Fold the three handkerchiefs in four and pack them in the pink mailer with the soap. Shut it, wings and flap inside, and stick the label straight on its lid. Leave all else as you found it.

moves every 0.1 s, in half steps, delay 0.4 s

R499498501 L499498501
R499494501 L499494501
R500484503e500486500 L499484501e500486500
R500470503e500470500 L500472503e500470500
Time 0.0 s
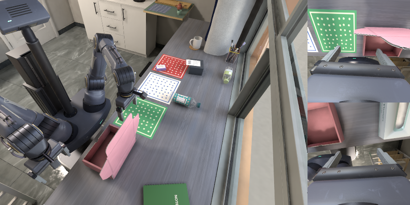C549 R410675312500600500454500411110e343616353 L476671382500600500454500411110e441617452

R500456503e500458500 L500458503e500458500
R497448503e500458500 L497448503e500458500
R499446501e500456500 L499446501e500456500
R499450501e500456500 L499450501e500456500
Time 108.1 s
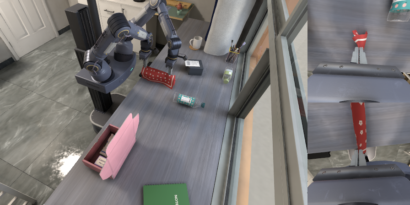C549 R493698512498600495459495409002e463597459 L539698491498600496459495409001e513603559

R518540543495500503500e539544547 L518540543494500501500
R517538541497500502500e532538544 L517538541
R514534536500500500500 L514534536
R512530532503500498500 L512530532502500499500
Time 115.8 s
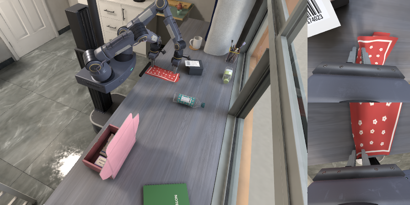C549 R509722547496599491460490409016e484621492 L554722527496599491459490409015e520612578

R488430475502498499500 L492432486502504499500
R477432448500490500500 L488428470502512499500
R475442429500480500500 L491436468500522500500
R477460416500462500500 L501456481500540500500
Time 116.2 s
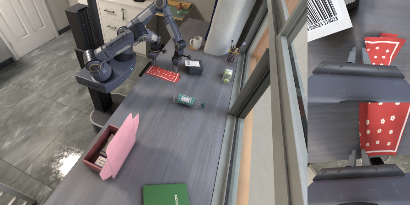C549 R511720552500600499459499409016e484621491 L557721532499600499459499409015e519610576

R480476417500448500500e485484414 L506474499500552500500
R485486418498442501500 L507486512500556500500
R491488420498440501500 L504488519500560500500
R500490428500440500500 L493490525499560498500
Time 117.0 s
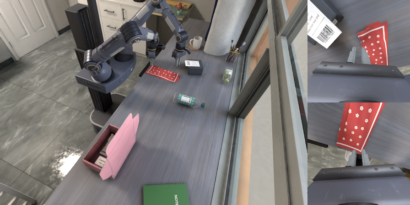C549 R505703525501600500505500400016e475608463 L557703529500600500421500439015e513604580

R543504478504442495500e515536466 L454502520493556500500
R544508488503442494500e517538474 L450506510493558500500
R546512499505442493500 L450512501491558501500
R550524515508442493500 L445524485490556503500
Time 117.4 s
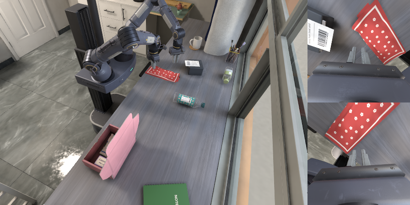C549 R510702515503600502546500411016e474610452 L552702536500600497403500477015e509602589

R549532520510448494500 L448530477490550503500
R529522514507470496500 L468520484492528502500
L487506494
L496498498500500500500
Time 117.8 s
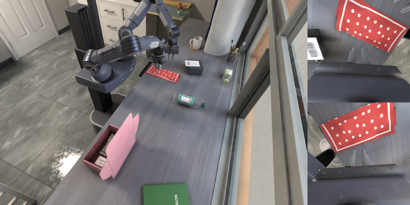C549 R519704512505600507579500439016e477618446 L542704538498600491402500519015e505601596

hold
hold
R500524507503502498524 L495524496497502502524
R501550513507502496500 L492550491492502502500
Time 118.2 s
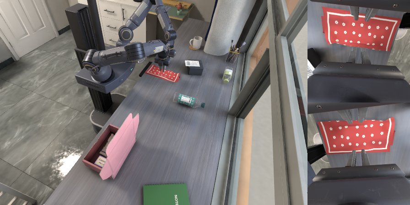C549 R526709515506599513591500459016e482625446 L535709535494599487409500541015e507604597

R502562515510502497500 L491562489490502503500
R501556513509502495500e515538494 L492556491493502504500
R500540507e511530496 L494540494497500502500
R497528502502500499500e506518499 L496528498
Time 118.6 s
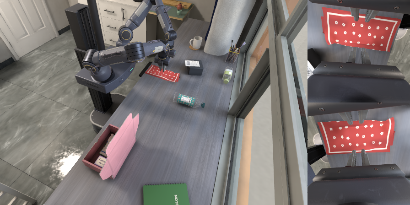C549 R526710515506599513591500459016e482625446 L535710535494599486409500541015e508605597

R497512499 L497512499
L496504500
R499506498500500500500
hold
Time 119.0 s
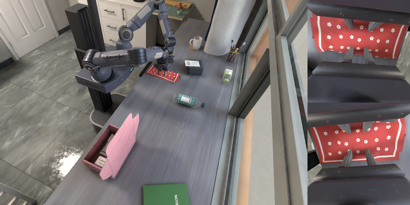C549 R527722518509598518591500458040e485632446 L534722533491598482409499542039e515612597

R498506497500500500490 L497504499500500500490
R499506498500500500490 L497504499500500500490
R499506498500500500490 L497504499500500500490
hold
R496506498500500500490 L498506501500500500490
R496506498500500500490 L498506501500500500490
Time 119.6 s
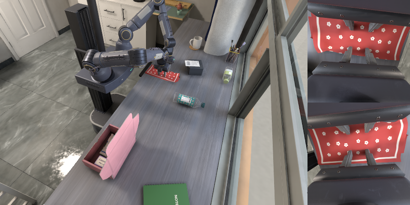C549 R527723518509598519591500458040e485633446 L534723533492598481409500542039e515613596

R496506498498500501490 L497506499500500500490
R497506499498500501490 L497506499500500500490
R497506499500500500490 L497506502500500500490
R496506498500500500494 L496506500500500500490
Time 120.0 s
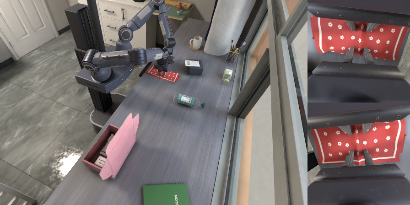C549 R527723518509598519591500458030e485633446 L534723533492598481409500542030e515613596

R496506498500500500495 L496506500500500500490
L498506501500500500491
R498506497498500501495 L498506501500500500494
hold
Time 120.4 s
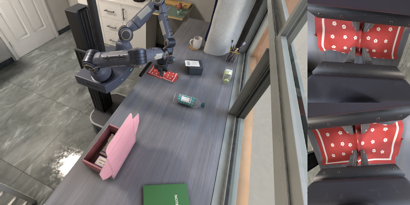C549 R527723518509598519591500458011e485633446 L534723533492598481409500542020e515613596

hold
hold
hold
hold
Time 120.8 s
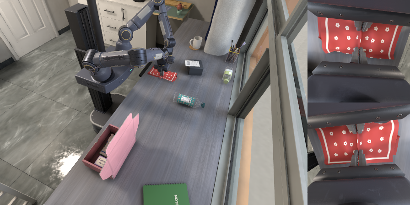C549 R527723518509598519591500458003e485633446 L534723533492598481409500542003e515613596

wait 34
R496490498 L496490500
R496474498 L496474500499500503500
R495460499 L497460499
R495462499 L497460502
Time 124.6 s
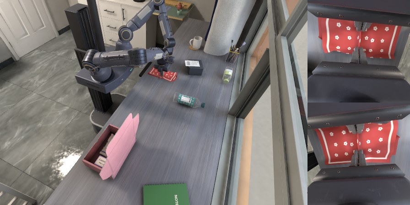C549 R527723518509598519591500458002e485633446 L534723533492598481409501542002e515613596

R497476499 L497474499
L497490499
R499498498
hold
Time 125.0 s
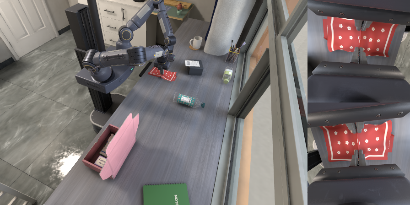C549 R527718518509598519591500458002e484630446 L534718533491598481409500542002e513610598

hold
hold
R496500498
hold
hold
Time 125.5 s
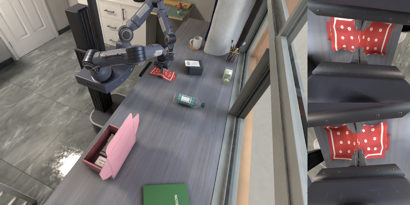C549 R527716518509598519591500458002e483629445 L534716533491598481409499542002e511609598

hold
R497500499
hold
R499514498 L499512498502502499500
R499534498500498500500 L499532498
R500540500 L499540498
R498532501 L498532501
R497518499 L498516501
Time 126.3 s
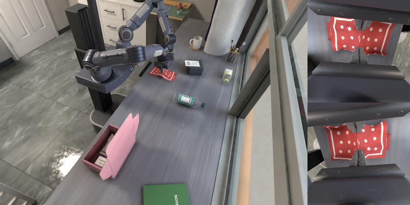C549 R527716518509598519591500458002e483629445 L534716533491598481409499542002e511609598

L497506499
hold
hold
R499500498500500500500 L499498498
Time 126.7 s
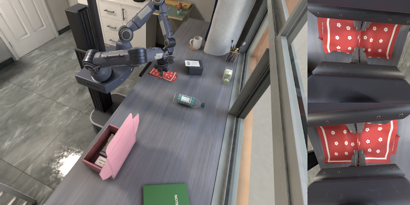C549 R527723518509598519591500458002e485632446 L534723533491598481410499543002e515612596

hold
hold
hold
R497498499
hold
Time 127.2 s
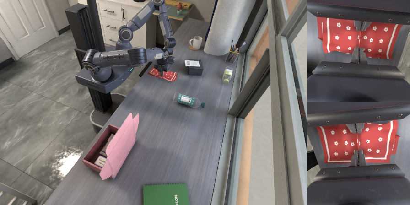C549 R527723518509598519591500458002e485632446 L534723533491598482410499543002e515613596

hold
hold
hold
R497500499500500500539 L497500499500500500539
R497504499 L497502499
R496506500 L497504502
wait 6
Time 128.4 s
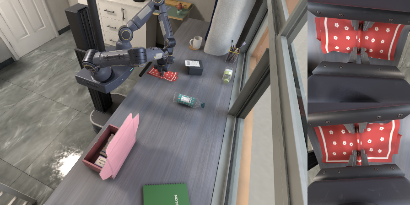C549 R527723518509598519591500458019e485632446 L534723533491598481410500543018e515613596

hold
R499496503503500498500
R501490506509500495500
R503492510515500494500
R503498512518500492500
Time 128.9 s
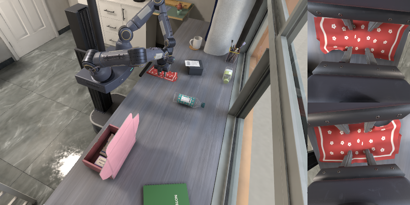C549 R527723518509598519591500458040e485632446 L534723533491598481410500543040e515613596

R501508509
R500514504
R498512501
hold
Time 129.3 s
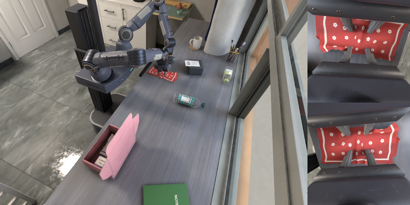C549 R528722519512596526591500458041e484632444 L534723533491598481410500543040e515613596

hold
R497512499500500500460 L499502498500500500460
R496510498
L497504499
hold
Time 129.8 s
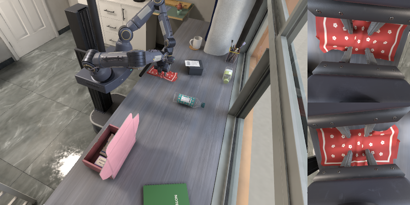C549 R528723520514594530591500458041e484633442 L534723533491598481410500543040e515613596

hold
hold
hold
hold
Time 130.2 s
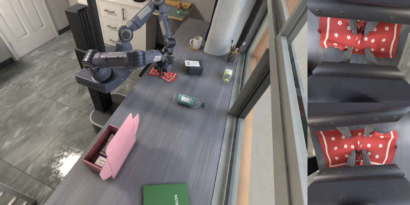C549 R528723520514594530591499458012e484633442 L534723533491598481410500543034e515613596

hold
R495480499499500503500 L497476499500498500500
R495452499 L496446500
R497424499499502503500e484470493 L496422500
R497414499e483468494 L496412500
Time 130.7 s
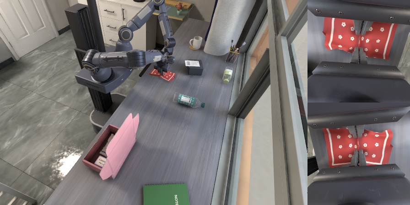C549 R528723520515594530591499458002e484633442 L534723533491598481410500543002e515612596

R499404498e478462494 L499404498
R499396498e475458496 L498396497
R496392489e470458492 L496392489
R494398473499498498500e465462483 L492398474
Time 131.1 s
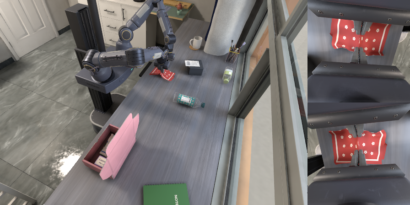C549 R528716520513595530591500458002e481629441 L534716533491598481409500542002e510607598

R490420443497500495500 L490420443497500495500
R486444416494500490500 L486444416496498489500
R482464397495500487500 L481464395495498487500
R480478394496498489500e427484438 L482478393495500487500
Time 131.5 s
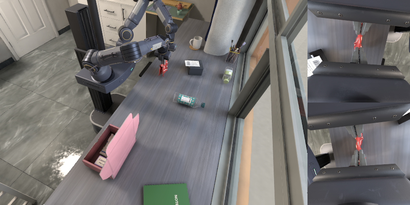C549 R528693520513595529590501457002e476620440 L534692532492598481409500542002e498598599

R481482391494498490500e424488440 L483484390493500488500
R481482391493500488500e419488447 L480482389493500488500
R481482391493500488500e416488454 L478482390493500488500
R480482394493500488500e417490460 L481482391493500488500
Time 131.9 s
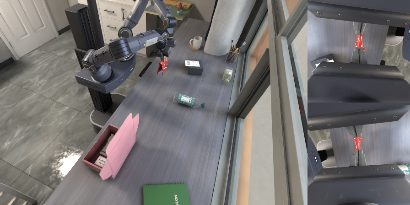C549 R526680507518595527590495458002e463612430 L532680519497598480409505541002e497594593

R482482393496500489500 L481482391493500488500
R481482391495500487500 L481482391495498487500
R480482394493498488500 L483482394495498487500
R481480395493498488500e426504480 L481482395493500488500
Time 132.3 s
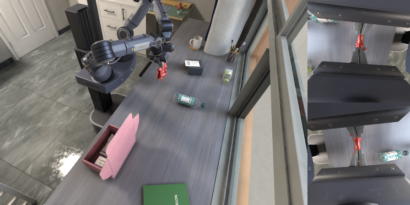C549 R522676484526594523590485459002e445610419 L528676496505597476410515541002e504596580

R484480392494500490500e430510478 L482482393492500486500
R484482401496500489500e440510484 L483484402493500488500
R488490440496500493500e463506491 L488488440495500491500
R495496480 L495494480498500497500
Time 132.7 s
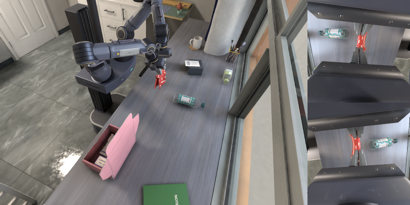C549 R519672461534592520588476460002e427608413 L524672473513595472411524539002e507598562

R499498503
hold
hold
hold
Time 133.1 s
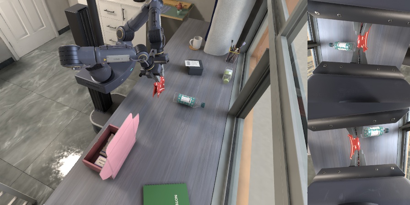C549 R515669438542589517586467461002e415610410 L521669450522592468414534538002e506600546

R500498504
R501498506 L500500504
hold
hold
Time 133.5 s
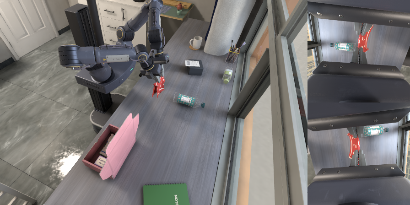C549 R515669438542589516586467462002e415610410 L521669450522592468414534538002e506600546

hold
hold
hold
hold
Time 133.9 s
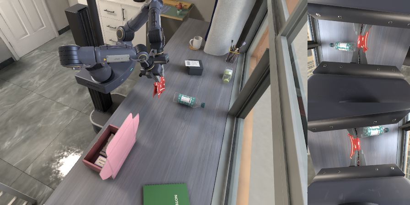C549 R515669438542589516586467461002e415610410 L521669450522592468414534538002e506600546

hold
hold
hold
hold
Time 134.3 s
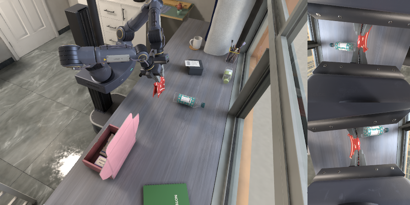C549 R515669438542589516586467461002e415610410 L521669450522592468414534538002e506600546

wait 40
B499495500
B497487500
B494478500
L495498499 B491469500
B488460500
B487453500
B485446500
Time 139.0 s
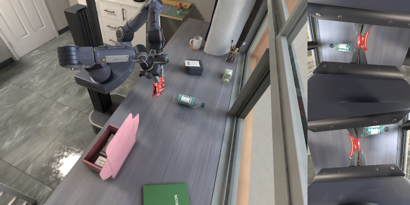C549 R514669437542590516586467462002e414609408 L520669449522592468414534538002e505600545

B484441501
B483437501
B482433500
B481432500
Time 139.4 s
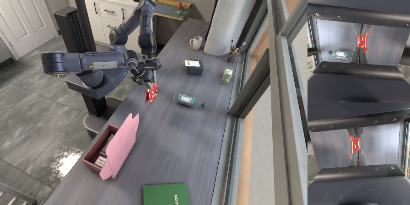C549 R503669424542590516586467462002e403609395 L509669436522592468414534538002e494600532

B481431500
B481432500
B482434500
B483436500
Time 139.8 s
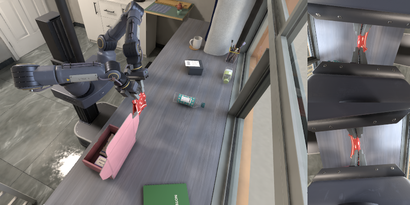C549 R486669403542589516586467462002e386609374 L492669415522592468414534538002e477600511

B484443500
B485448500
B487454500
B489461500
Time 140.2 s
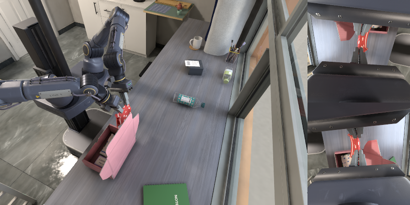C549 R465669377542589516586467462002e367610351 L470669389522592468414534538002e458600488

B492469500
B494479500
R500498504 B497488500
hold
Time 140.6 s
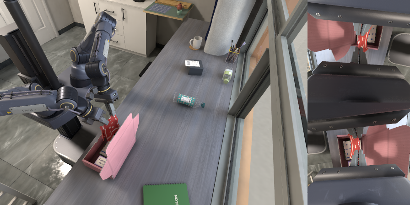C549 R452669362542589516586467462002e352609333 L458669374522592468414534538002e443600470

hold
hold
hold
hold
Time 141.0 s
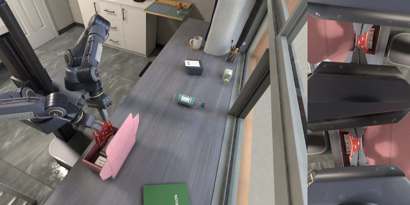C549 R445669354542589516586467462002e346610325 L451669366522592468414534538002e437600462

hold
hold
hold
hold
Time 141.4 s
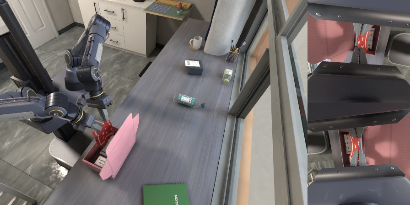C549 R446669354542589516586467462002e346610325 L451669366522592468414534538002e437600462

hold
R533514497496500489500 L533514497494500490500
R566530490493500479500 L564530491491500480500
R578540488491498475500 L576540489489500476500
R571542487491498475500 L571542487489500476500
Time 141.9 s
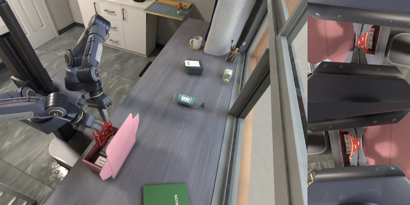C549 R446669354542589516586467462002e345610325 L451669366522592468414534538002e437600462

R558546485490500478500 L557546486491500480500
R547552485493502483500e537530488 L543552487492500486500
R532556491496500489500e531532487 L531556489495500491500
R518558495497500495500e525528488 L518558495497500495500
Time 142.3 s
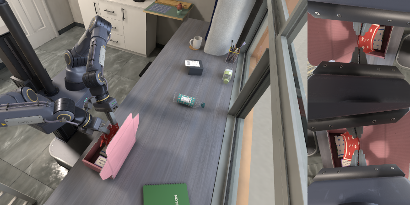C549 R457674352551585513582456464002e352613323 L462675364532587464418545536002e438602461

R495554503499500503500e517520493 L495554503501500502500
R475548512503500510500e506516494 L474548515503500510500
R456542520507500517500e499512494 L457542522508500518500
R446538526511500524500e496510493 L448536525511500524500
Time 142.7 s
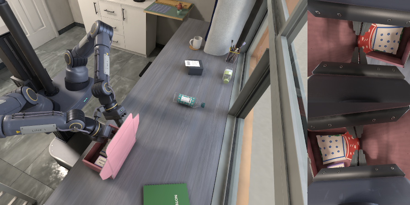C549 R467685349561579509576445466002e359619321 L472686361541582459424555533002e440606456

R443538526512500530500e499514491 L443536526512500530500
R448542525513500531500e508522491 L448542525513500531500
R455544521513500531500e515528489 L455544521513500531500
R460546518513500531500 L461546520512500530500
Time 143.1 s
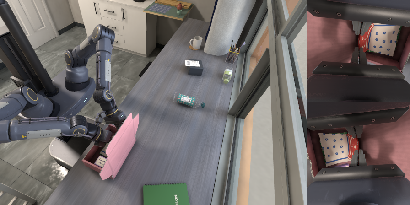C549 R463696351556582511579450465002e360622319 L469697363536585461421550535002e442609454

R468542516510500526500 L468542516510502526500
R474538515510500522500 L473540513510502522500
R476538511509500520500 L476538511509500520500
R480536509508500518500 L480536509508500518500
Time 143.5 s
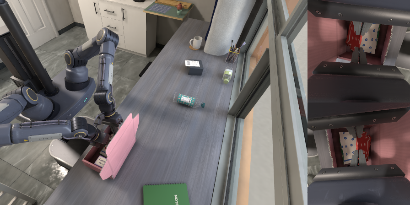C549 R452705355538591519588472461002e361626318 L458706368517594470412528538002e447614455

R488522507504500511500 L488522507504500511500
hold
hold
L499498503500500500500
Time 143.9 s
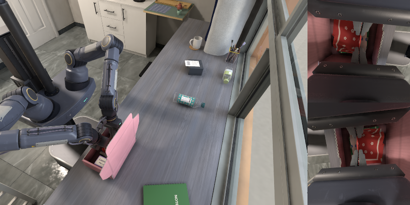C549 R446714358521594527591491460002e365632316 L452715370500597477409509540002e451622454

R499498503
hold
R499498503500500500511 L498498501500500500511
hold
